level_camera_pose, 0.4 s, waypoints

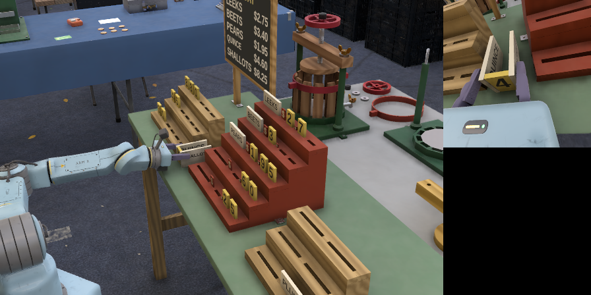R -139 849 1501, 92 17 36, 36 0 -93, 60. Base. Camera 893, -1 48 88, 100 3 0
R465712625592517536536500407060 B500500500

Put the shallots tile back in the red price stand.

R465713626592517536536500407060
